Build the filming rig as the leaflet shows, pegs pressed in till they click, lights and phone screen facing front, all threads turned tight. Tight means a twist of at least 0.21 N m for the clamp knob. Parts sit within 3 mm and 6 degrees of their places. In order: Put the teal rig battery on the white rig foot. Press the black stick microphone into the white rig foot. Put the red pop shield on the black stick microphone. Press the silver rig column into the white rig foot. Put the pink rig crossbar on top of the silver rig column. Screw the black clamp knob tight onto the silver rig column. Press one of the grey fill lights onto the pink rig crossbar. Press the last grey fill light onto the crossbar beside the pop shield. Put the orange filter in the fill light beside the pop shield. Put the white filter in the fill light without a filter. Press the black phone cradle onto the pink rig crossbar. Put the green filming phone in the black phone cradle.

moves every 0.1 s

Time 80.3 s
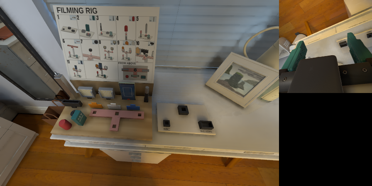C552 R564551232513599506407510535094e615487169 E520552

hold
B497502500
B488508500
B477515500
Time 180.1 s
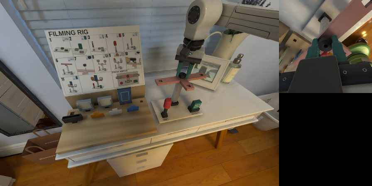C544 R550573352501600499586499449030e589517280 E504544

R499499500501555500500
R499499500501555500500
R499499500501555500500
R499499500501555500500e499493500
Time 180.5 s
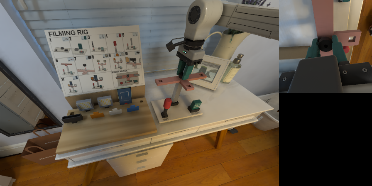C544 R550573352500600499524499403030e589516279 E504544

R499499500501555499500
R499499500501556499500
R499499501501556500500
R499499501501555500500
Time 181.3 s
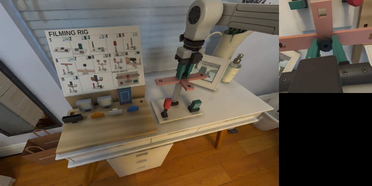C544 R550573352500600499402500480030e589512279 E504544

R500499501501556499500
R500499501501556499500
R500499501500555499500
R500499501500555499500
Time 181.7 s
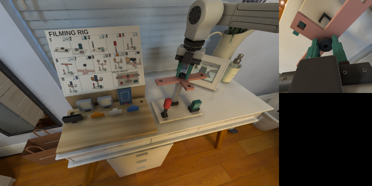C544 R550573352499600500418499557030e589511279 E504544

R500499501500556498500
R500499501500556498500
R500499501500555499500
R501499500500555499500
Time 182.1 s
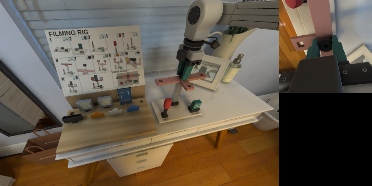C544 R550573352500600500485500599030e588509278 E504544

R501499500500555499500
R501499500500556500500
R501499500500552500500
R500499500500533499500
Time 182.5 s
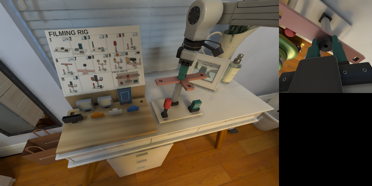C544 R550573352500600500559500581030e587506278 E504544

hold
R500499500500502500500
hold
R500499500500500500510
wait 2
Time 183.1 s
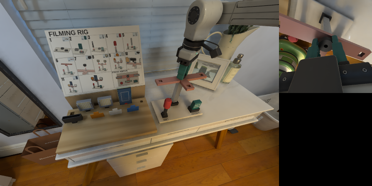C544 R550573352500600500568500574030e587506278 E504544

hold
hold
hold
R500500499500497500500
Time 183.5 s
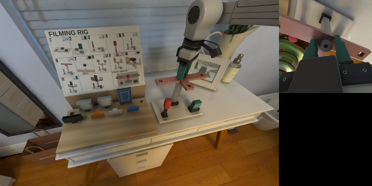C544 R550573352500600500567500574040e587506278 E504544

R501500499499478500500
R501500500499457500500
R500500500500447500500
R499499500500445500500
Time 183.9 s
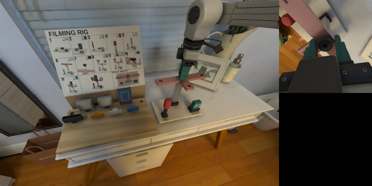C544 R550573352500600500513500599040e587508278 E504544

R500500500500445500500
R500500500500445500500
R501500499500445500500
R500499499500444500500
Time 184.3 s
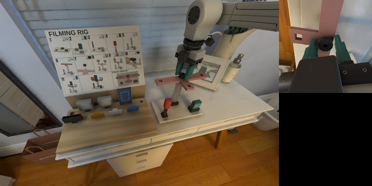C544 R550573352500600500438500578040e588510279 E504544

R500500500500444500500
R499499500500445500500
R500500500500445500500
R500499500500445500500
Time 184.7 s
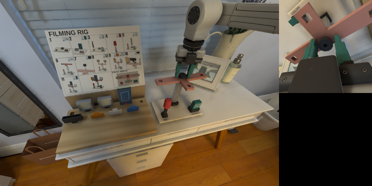C544 R550573352501600500402500519040e588512279 E504544

R500499500499445500500
R500499500499445500500
R499500500500444500500
R500500499500444501500
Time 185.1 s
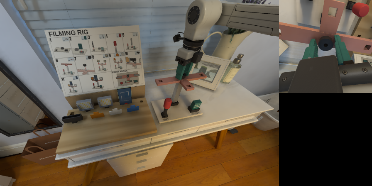C544 R550573352501600500418500443040e588513279 E504544

R500500499500445501500
R500500500500445500500
R500500500500445500500
R500499500500445500500
